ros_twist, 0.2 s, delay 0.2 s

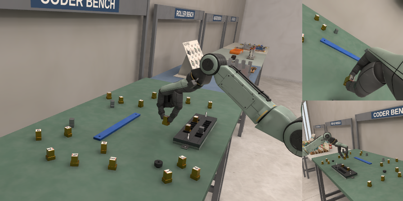R 541 -159 951, 7 -1 -100, 95 -30 7, 3, tips 20 41 148, 21 72 150, 9 54 76, -14 52 67. Base. Camera 290 787 1323, 30 -90 -31, -93 -35 9

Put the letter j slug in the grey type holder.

twist: {linear: {x: -0.171, y: -0.154, z: 0.001}, angular: {x: 0.02, y: -0.04, z: 0.32}}
gripper: {position: 0.000}
thumb: {thumb_x: 0.000, thumb_y: -0.007, thumb_z: 0.002}
index: {index_x: 0.000, index_y: 0.008, index_z: 0.003}
middle: {middle_x: 0.000, middle_y: 0.000, middle_z: 0.000}
ring: {ring_x: 0.000, ring_y: 0.000, ring_z: 0.000}
cmd_vel: {linear: {x: 0.000, y: 0.000}, angular: {z: 0.00}}
